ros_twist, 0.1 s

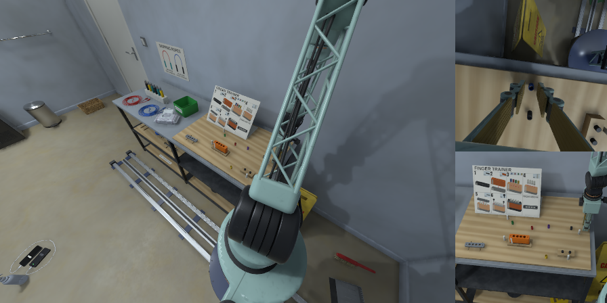R 150 -553 58, 0 0 -100, 1 100 0, 30. Base. Camera 27 148 860, 40 -52 -75, -80 -60 0

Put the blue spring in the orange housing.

twist: {linear: {x: 0.000, y: 0.000, z: 0.000}, angular: {x: 0.00, y: 0.00, z: 0.00}}
gripper: {position: 0.009}
cmd_vel: {linear: {x: 0.000, y: 0.000}, angular: {z: 0.00}}
